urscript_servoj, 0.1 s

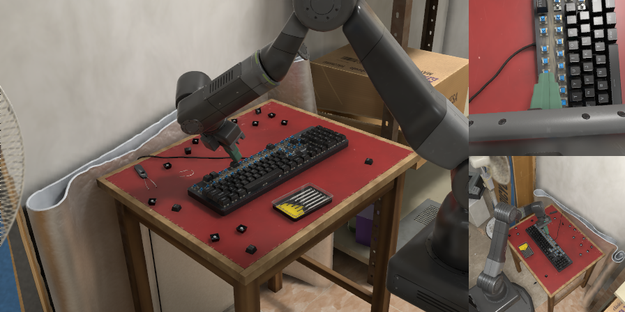R joints -28 50 75 -26 72 -48, 596 117 53, -2 -48 -88, -100 3 0, 0. Torso joints 323. Base. Camera -246 918 710, 63 -60 -49, -71 -71 -5
servoj([-0.4931, 0.8773, 1.3088, -0.4471, 1.2550, -0.8403])
rq_move(255)
set_torso([0.323])
set_base([0.000, 0.000, 0.0000])

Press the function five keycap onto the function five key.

sync()
